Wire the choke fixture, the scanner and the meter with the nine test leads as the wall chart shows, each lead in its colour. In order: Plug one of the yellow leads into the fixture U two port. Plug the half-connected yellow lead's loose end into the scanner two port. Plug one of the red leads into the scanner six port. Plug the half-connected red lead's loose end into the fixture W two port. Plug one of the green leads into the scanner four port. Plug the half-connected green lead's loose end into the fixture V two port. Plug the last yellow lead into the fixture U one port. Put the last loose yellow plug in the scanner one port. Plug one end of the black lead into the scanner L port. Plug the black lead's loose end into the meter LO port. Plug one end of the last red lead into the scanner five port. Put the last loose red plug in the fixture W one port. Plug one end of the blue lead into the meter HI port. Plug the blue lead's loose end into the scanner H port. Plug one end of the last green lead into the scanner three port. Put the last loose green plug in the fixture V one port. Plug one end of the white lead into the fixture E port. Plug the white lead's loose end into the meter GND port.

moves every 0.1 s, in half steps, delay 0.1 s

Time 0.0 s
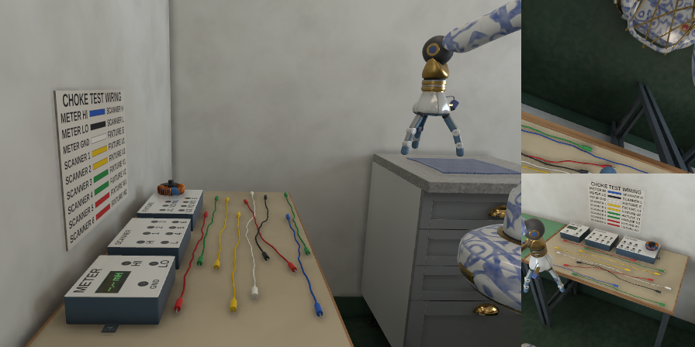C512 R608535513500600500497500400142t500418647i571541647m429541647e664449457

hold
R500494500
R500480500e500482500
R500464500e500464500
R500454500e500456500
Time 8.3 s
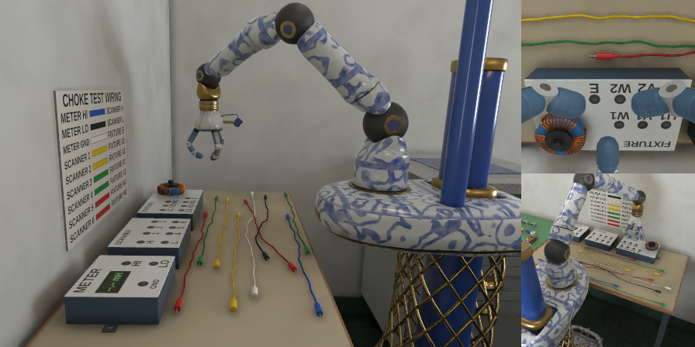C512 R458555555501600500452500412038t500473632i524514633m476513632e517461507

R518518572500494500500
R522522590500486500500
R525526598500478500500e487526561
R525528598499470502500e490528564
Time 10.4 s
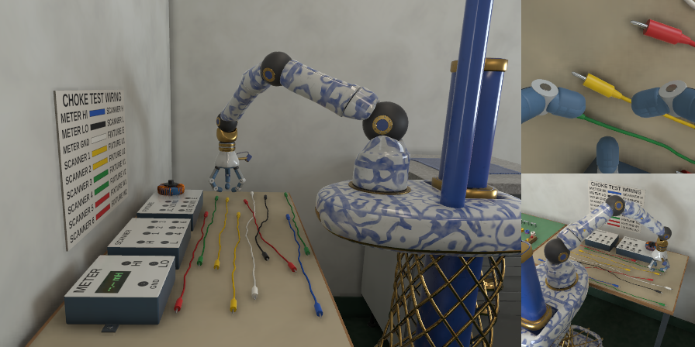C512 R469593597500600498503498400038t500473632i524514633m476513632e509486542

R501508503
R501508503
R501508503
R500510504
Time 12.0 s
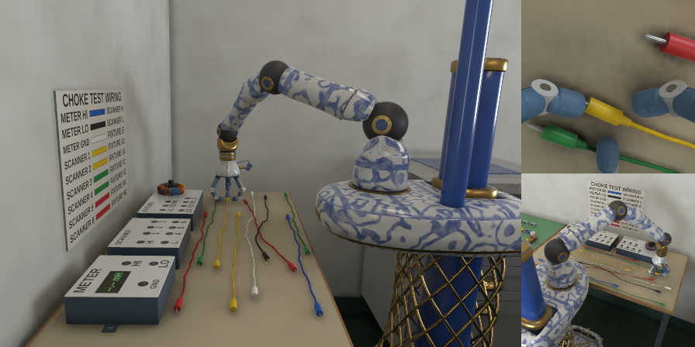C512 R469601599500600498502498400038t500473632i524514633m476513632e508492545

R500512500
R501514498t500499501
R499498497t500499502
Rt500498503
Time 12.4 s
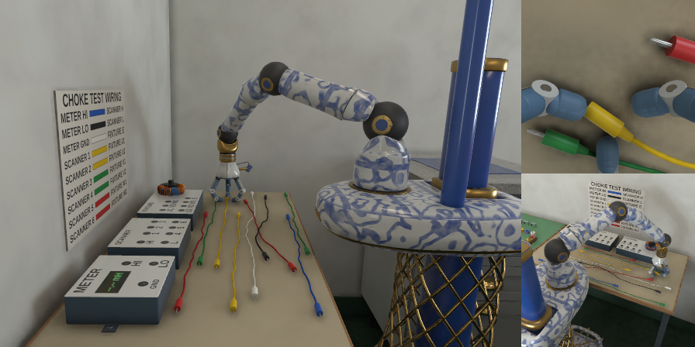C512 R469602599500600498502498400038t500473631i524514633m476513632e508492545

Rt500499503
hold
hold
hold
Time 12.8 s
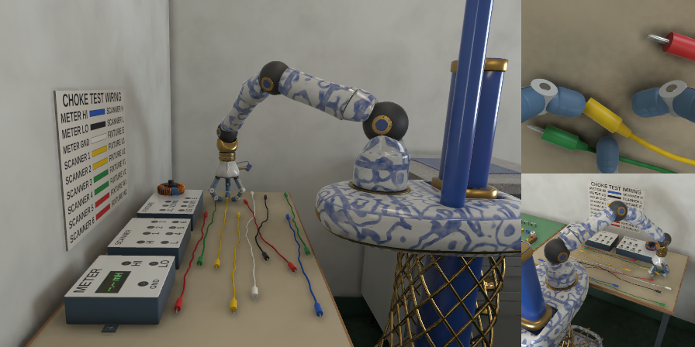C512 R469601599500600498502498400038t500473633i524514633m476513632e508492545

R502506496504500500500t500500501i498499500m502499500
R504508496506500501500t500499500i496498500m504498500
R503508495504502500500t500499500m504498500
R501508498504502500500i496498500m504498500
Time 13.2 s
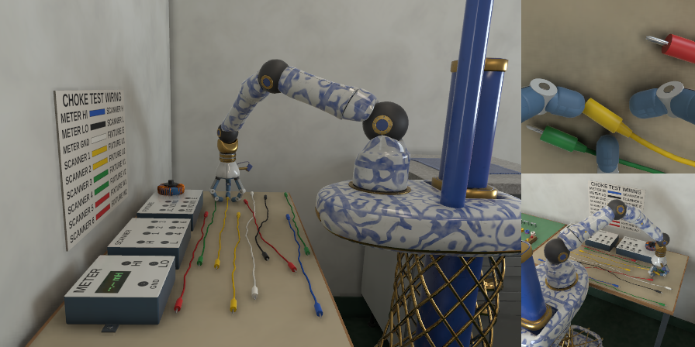C512 R469602599500600502501502400035t500472632i521512633m479512632e507491543

R501508498507500499500i496498500m504498500
R500508496507500499500i496498500m504498500
R499506497i496497500m504498500
R501506498i496497500m504498500
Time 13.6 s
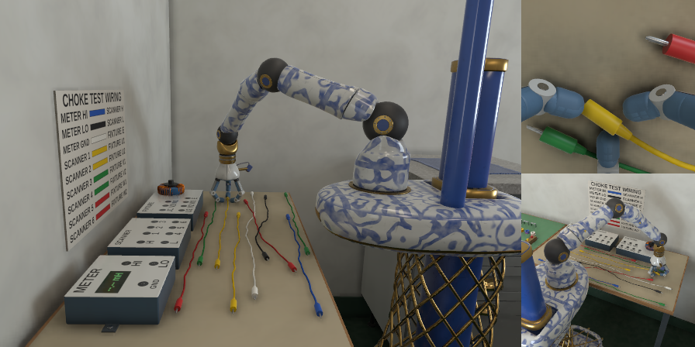C512 R469602599500600507501507400028t500472631i517510633m483510632e506490540

Ri496497500m504498500
Ri496498500m504498500
Ri495498500m504498500
R501504498i495498500m504497500
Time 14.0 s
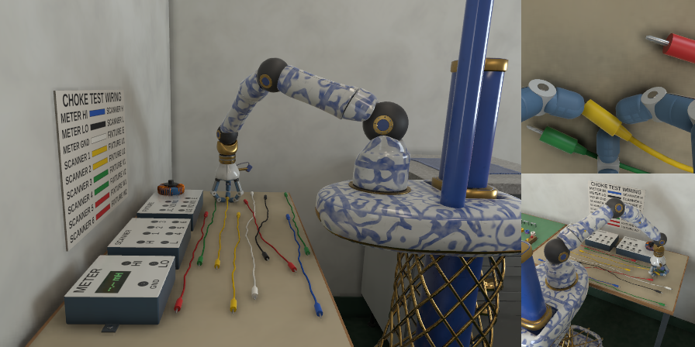C512 R469603599500600507501507400022t500472631i513507633m488507633e506490540

R501496498t500495502i500500499m504497500
R501486498t500496502i499500499m501500499
R502478501
R502476501
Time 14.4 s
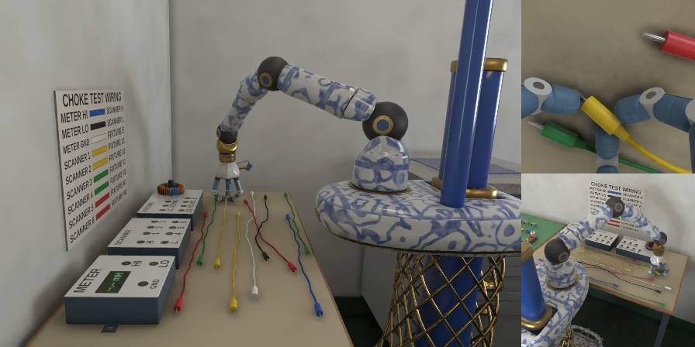C512 R469600598500600507501507400023t500468633i513507633m489506633e507488540

R500486500
R500496500
hold
hold
R500496500t500502499i497498497m503499498
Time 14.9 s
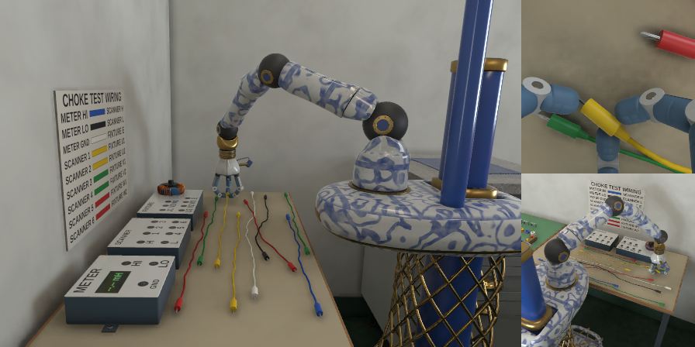C512 R469598599500600507501507400024t500468633i512507633m488507633e507487540

R500492500t500509497i489494492m510494493
R500490500t500516493i481489484m518490484
R500490500t500518490i477488478m522488478
R500490500t500514492i482490484m518491484
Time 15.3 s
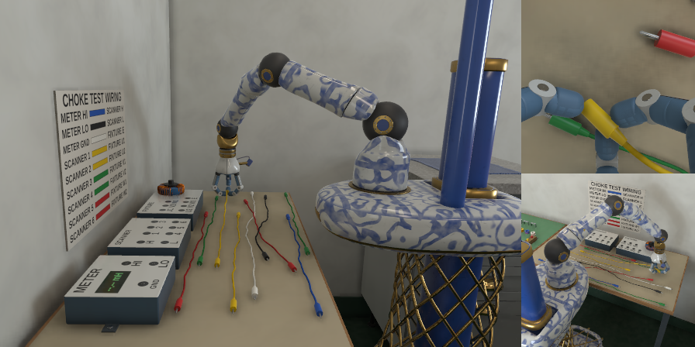C512 R469597599500600507501507400007t500477630i506502628m494502628e508486539

R500490500t500515492i479490483m522490483
R500490500
R500492500t500516491i478489481m523489481
R501494498t500518490i476488478m524488478
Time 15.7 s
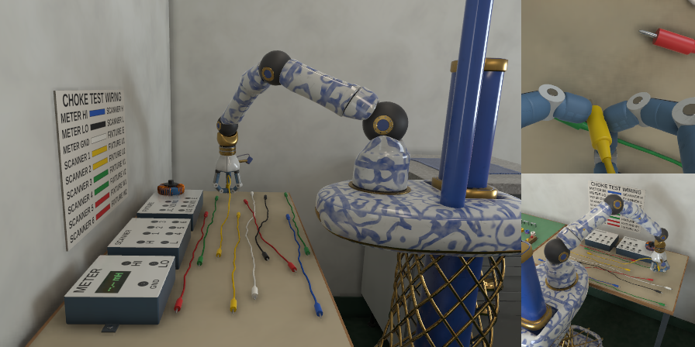C512 R469594599500600507501507400006t500478631i505501630m494501630e508485539

Rt500519489m525488477
R500500500i475488476m525488476
Rm525488475
Rt500518487m525488474
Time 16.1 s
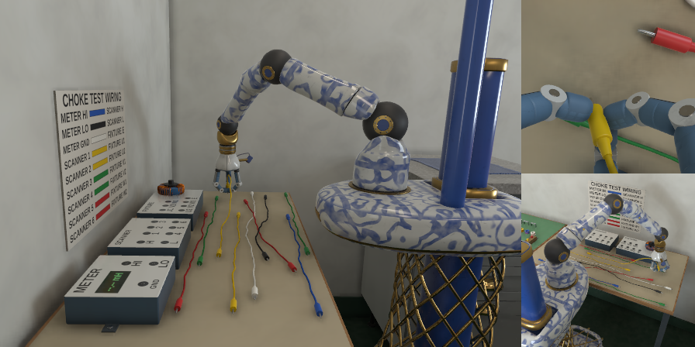C512 R469594599500600507501507400005t500479632i505501632m494501632e508485539

R501496498t500516489i477489477m523489477
R502490492t500514491i480490481m521490481
R502478483t500513492i482491484m519491484
R499458470t500511493i483492486m518492486
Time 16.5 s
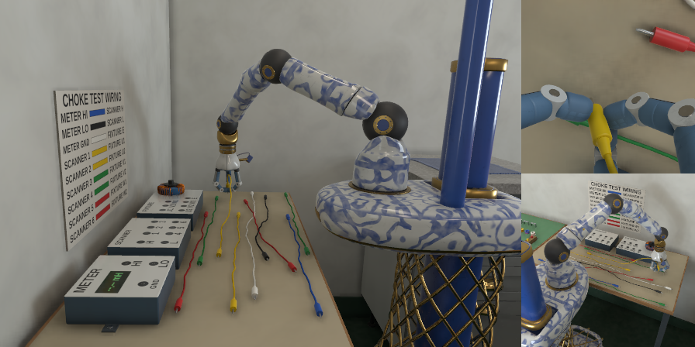C512 R469593597500600507501507400005t500479632i505501632m494501632e509482537

R498442459i484492486m517493486
R498430445496502500500t500510493i485493487m516493487e514450455
R495428435491500500500t500510494i485493488m516493488
R486432426487500498500
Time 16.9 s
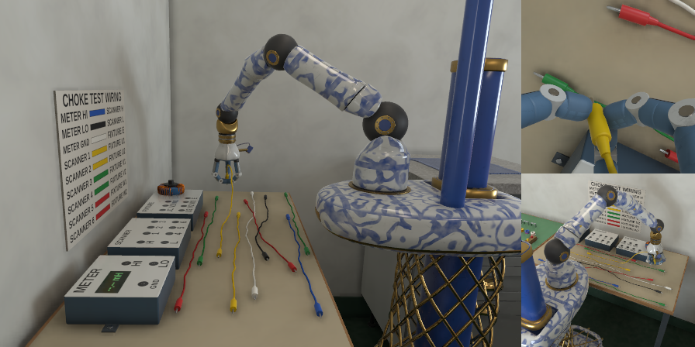C512 R469579587499600505500505400005t500478632i505501632m494501632e512471528

R480442420486500497500i486493489m515494488
R472458414485500499500t500510494
R464472410484498501500i486494489m515494489
R457482407482498500500e494498472
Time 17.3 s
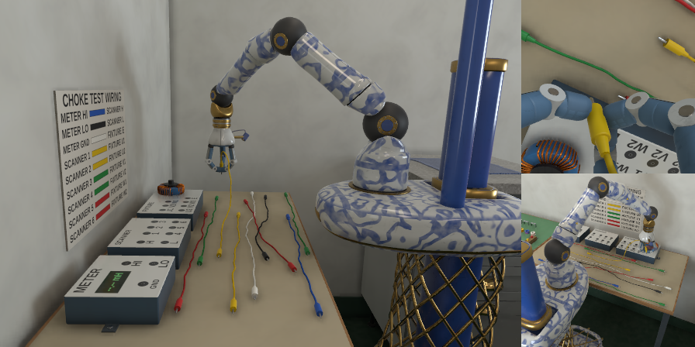C512 R464568569499600495501495400006t500478633i505501632m494501632e515464521

R454492410483500498500
R452500409485500499500
R452502409484498501500
R454502410486498502500
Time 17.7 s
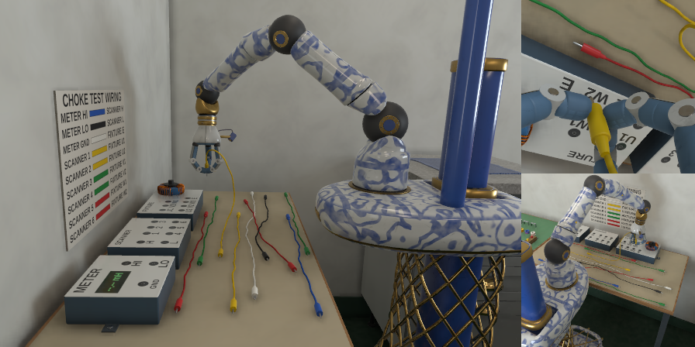C512 R453566548500599484502484401006t500478633i505501632m494501633e512467516

R454510410486500502500
R456524415487500503500t500511494i485493489m516493489
R461538427490500502500e474534480
R475552452493500501500
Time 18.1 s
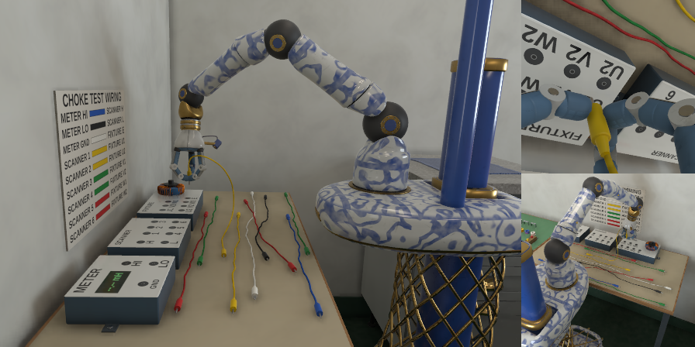C512 R443570528499597474503474403006t500478633i505501633m494501633e508472511

R488556476
R498544495t500512493i484493488
R500526500
R500510500
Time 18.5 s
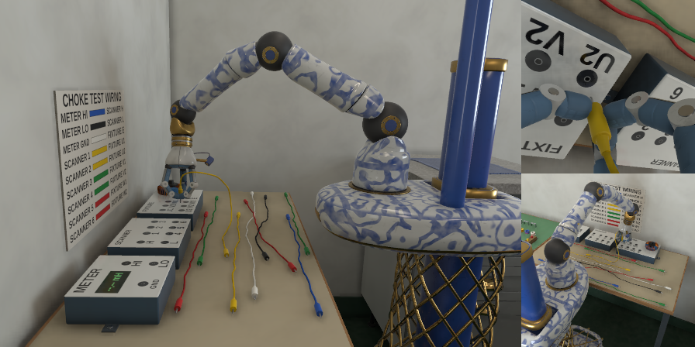C512 R441581523499596472503472404006t500478633i505501633m494501633e505477512

Rm517493487
hold
hold
hold
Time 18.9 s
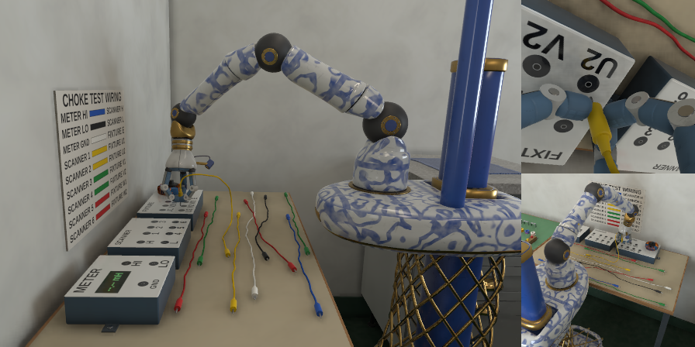C512 R441581523499596472503472404005t500478633i505501633m495501633e505477512

R502500501
R502504501498500499500
R502508501
R502508501498500499500
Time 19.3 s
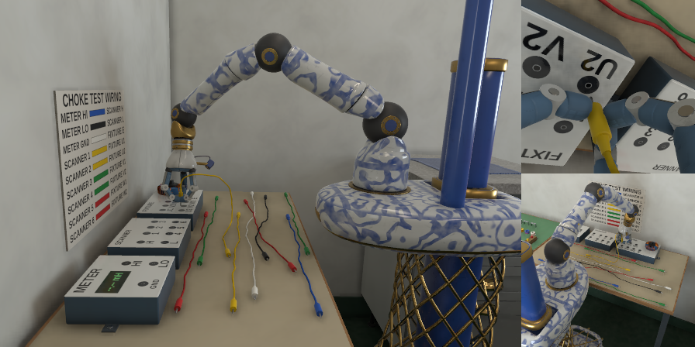C512 R441582523499596471502471404005t500478633i505501633m495501633e504478512

R502508501496498498500
R500508500
R500508500498500499500
R502508501
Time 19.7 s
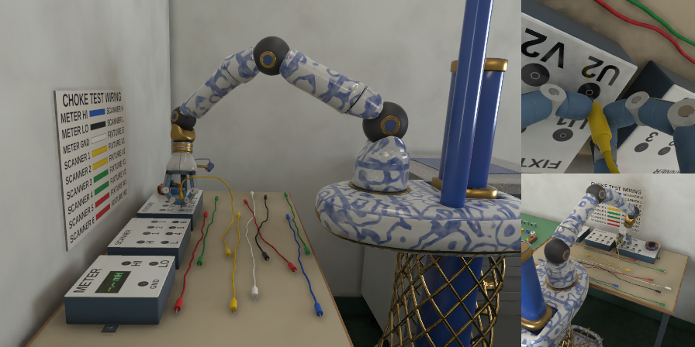C512 R441584523500595470503470405005t500478633i505501633m495501633e503480513

R502508501
R500508500
R500508500
R501510498
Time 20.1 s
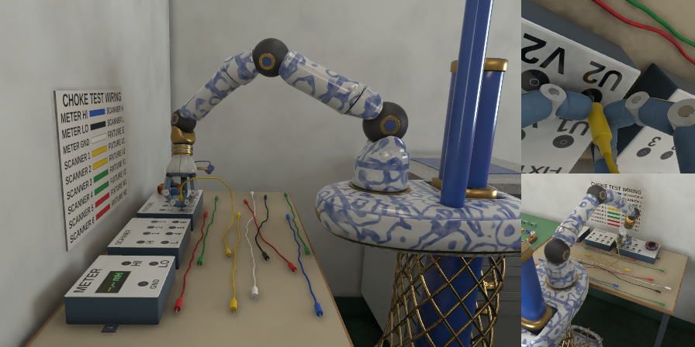C512 R441585523500595469503469405005t500478633i505501633m495501633e503481514

R501510498
R498512499
R498514499
R501512498t500511494
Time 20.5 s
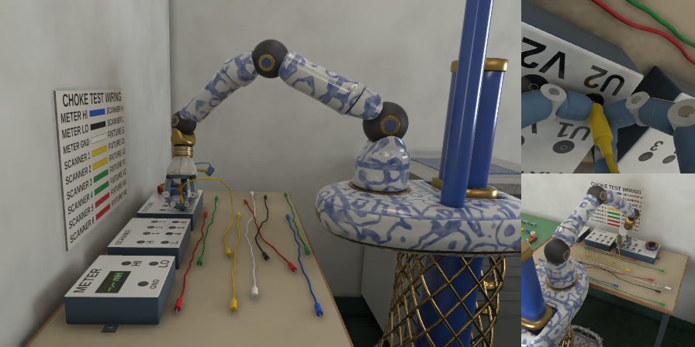C512 R441587524501595469503469405005t500479632i505501633m495501634e503482514

R500500500
R501498498
hold
hold
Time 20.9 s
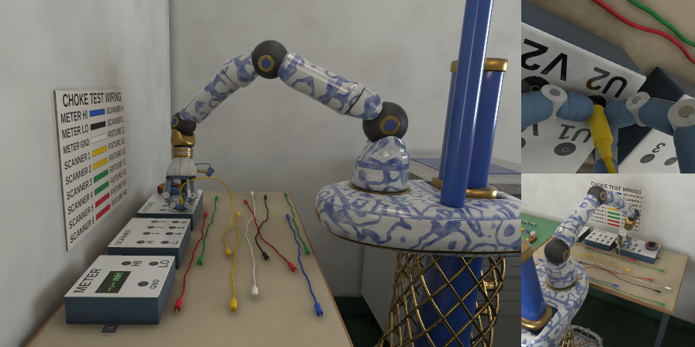C512 R441587524500595470503470405005t500479632i505502634m495501634e503481514

Ri484492487
hold
R499500497
Rt500508496i491496491m510496491
Rt500504499i503503497m497503497
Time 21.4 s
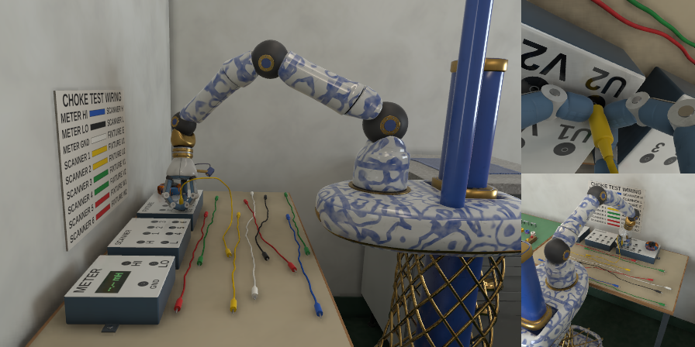C512 R441587524500595469503469405005t500479632i505501634m495501634e503481514

Rt500501500i512508499m489508498
Ri512508499m488508499
Rt500500501i510506501
hold
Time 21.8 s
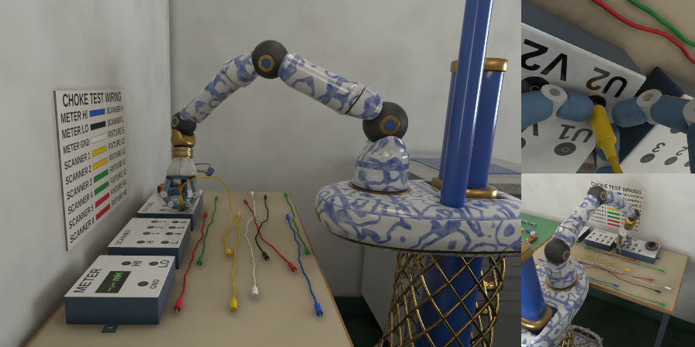C512 R441587524500595469503469405021t500479632i515508632m485508632e503481514

hold
hold
Rt500502500
hold
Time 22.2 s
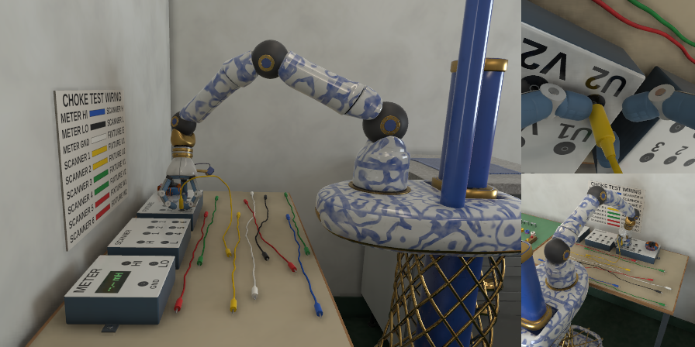C512 R441587524500595469503469405026t500478633i518510633m482510632e503481514

R501498503509500500500
R500494509520500501500t500502499
R499486506527500500500t500502499
R500476504531500500500t500500499
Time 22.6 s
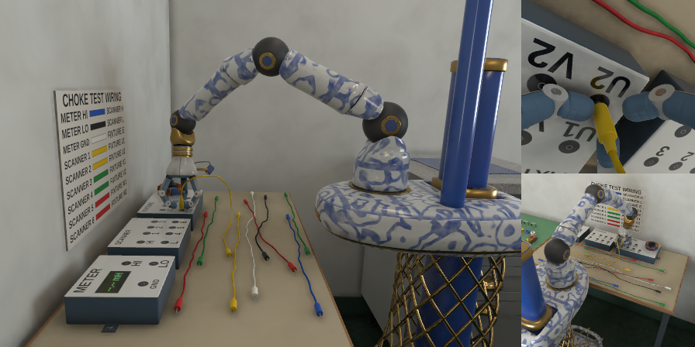C512 R441586525501598481503481402024t500480633i518510633m482510633e503479508

R499474502529500501500t500499500
R500476500524500501500t500502500i498499500m502499500
R500484500515500501500t500504500i496498500m504498500
R498494499507500499500t500505500
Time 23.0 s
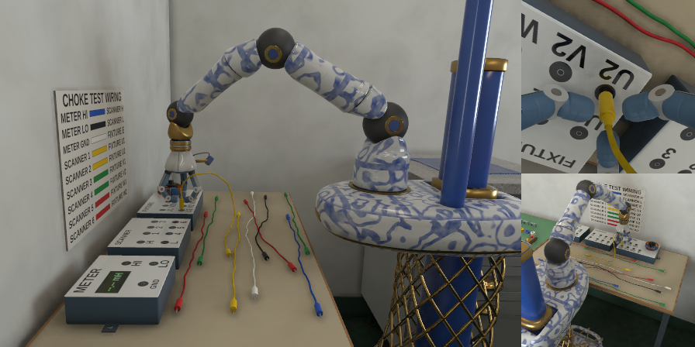C512 R441581526500600498503498400021t500482632i516509633m483509633e506475500

Rt500504500i496498500m504498500
R500500500t500504500i496498500m504498500
Rt500504500i496497500m504497500
Rt500504500i496497500m504497500
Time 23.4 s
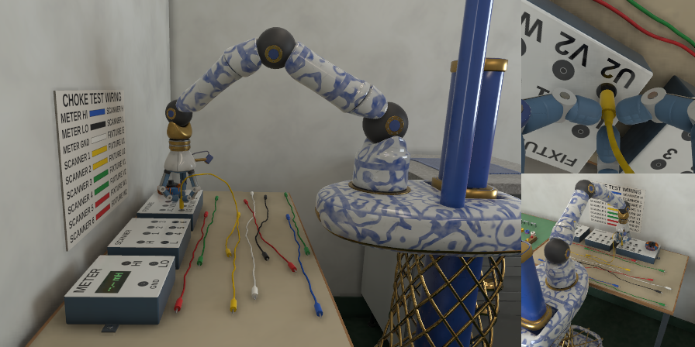C512 R441581526501600499503499400011t500487632i512507633m488507633e506476499

Rt500504500i496497500m504497500
Rt500499500i495498500m505498500
R500502500i500500499m502499500
Rt500506496i492496494m507496494
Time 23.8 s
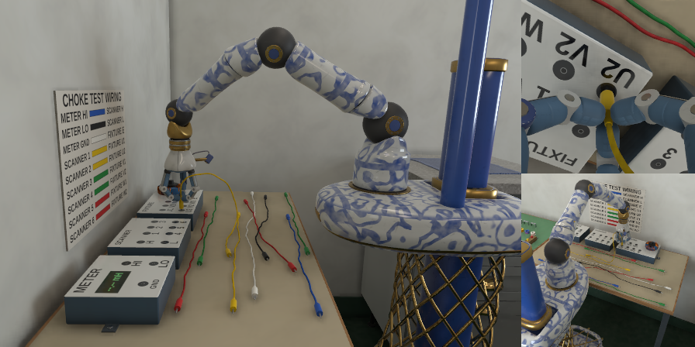C512 R441581526500600499503499400006t500488633i510505634m491505634e506476499

R500506500t500509495i489495491m510495491
R500510500t500508496i490495493m509495493
R500514500t500508495m510494492
R500518500t500509495i489493492m511494492
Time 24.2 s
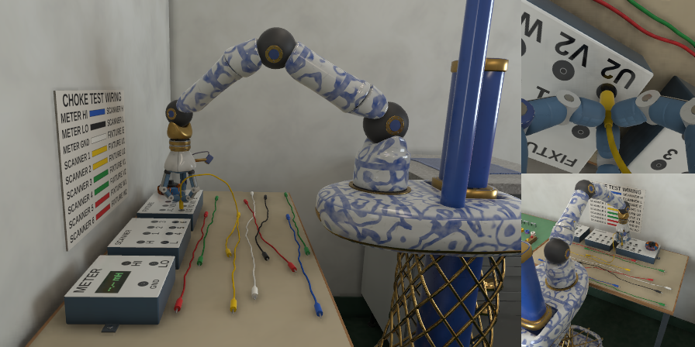C512 R441582526500600500503500400006t500489632i510506633m490505633e505476499

R500520500
R501522498i488493491m512493491
R501522498t500510494i487492490m513493490
R501522498
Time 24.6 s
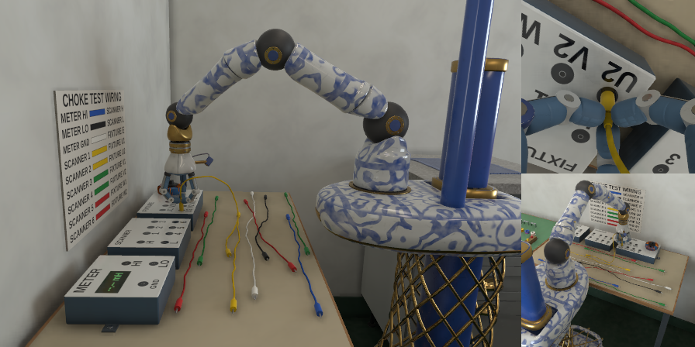C512 R441583526500600500503500400007t500489632i510506632m490505632e505477499

R501524498t500511493i486491489m514492489
hold
Rt500512493i484491488m515491488
hold
Ri484490488m516491488
R499520497t500506496i490494493m509495493
R499518497t500494499i503501498m497502498
R501514498t500486503i512507501m487507501
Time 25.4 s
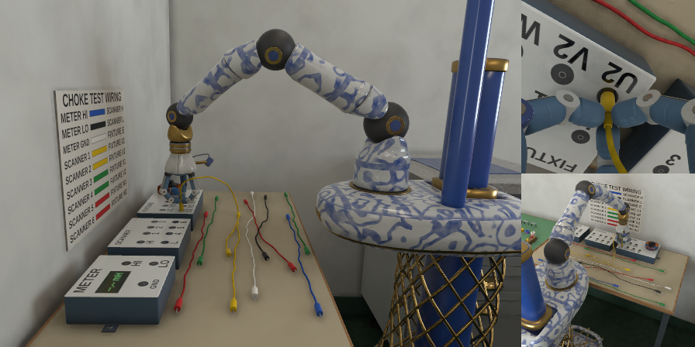C512 R441584526500600500503500400007t500488630i510506631m490505631e505477499

R501510498t500484502i514509502m485509502
R500500500t500487502i513508502
R500494500t500495500i506503501m494504501
R500488500t500500499m499501500
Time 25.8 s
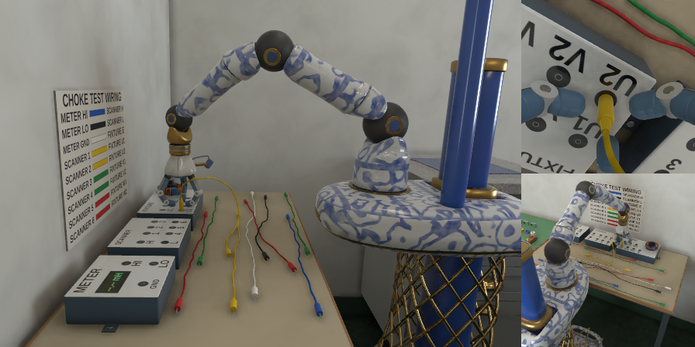C512 R441584526501600499503499400039t500472633i524514632m476514633e505477499

R500476500t500501500
R500456500t500501500
R500436500i499500500e520470492
R504414500e528462489
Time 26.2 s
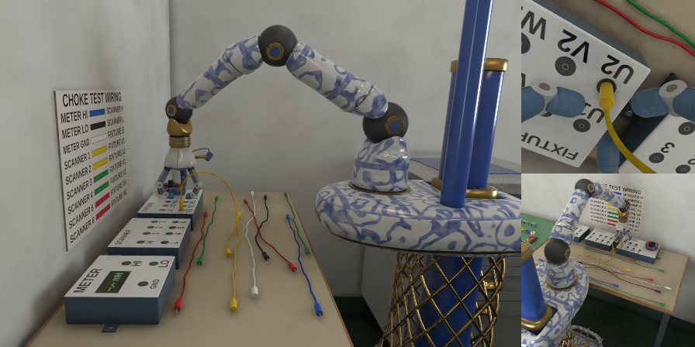C512 R441575526500600500503500400039t500473633i524514633m476514633e508473499

R509400500500502500500
R515400496500520500500
R522416488500538500500
R528448467501552498500
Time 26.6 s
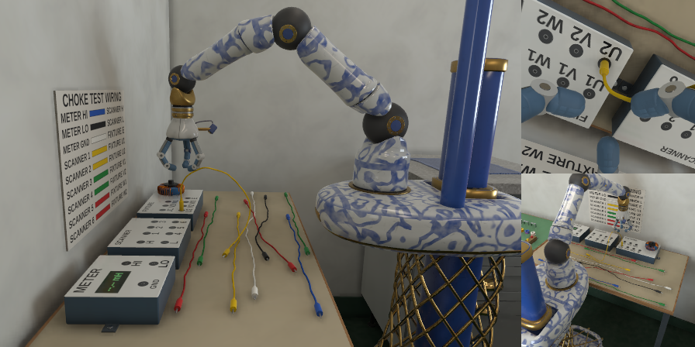C512 R444554525499600500488500401038t500473633i523514633m476514633e516462496

R533478447501560498500
R532498440500564500500e530484450
R532508440500568500500e523492449
R529514443500570500500e522496453
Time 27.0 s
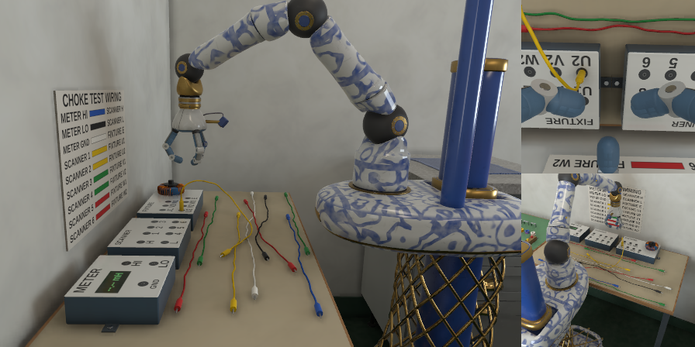C512 R451552512500600500443500418038t500473633i523514633m476514633e523458486

R527516446500568500500e520500456
R526516448498570499500e518502455
R523516449500570500500
R523518449500570500500
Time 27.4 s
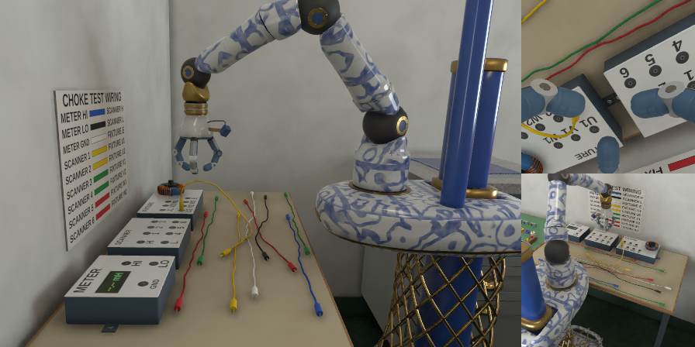C512 R457556500500600501409500459038t500473633i523514633m476514633e527458476

R523516449500572500500
R525516450500572500500
R525516450500572500500
R523516449500572500500e523516451
